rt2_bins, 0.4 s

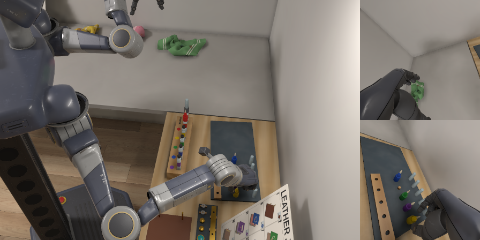R 532 -401 57, 0 0 -100, 97 22 0, 14, tips 15 26 124, 15 67 126, 6 44 74, -10 40 67, -21 39 59. L 477 262 382, 0 0 -100, -100 0 0, 96, tips 15 12 123, 21 -106 124, 4 -106 125, -13 -107 122, -28 -104 102. Base. Camera 97 -908 1041, 28 63 -72, 91 -40 0

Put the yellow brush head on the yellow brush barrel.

0 128 128 106 128 128 128 216 128 128 128 128 128 128 128 128 128 128 128 128 128 128 128 128 128 128 128 128 128 0 128 128 128 128 128 128 128 128 128 128 128 128 128 128 128 128 128 128
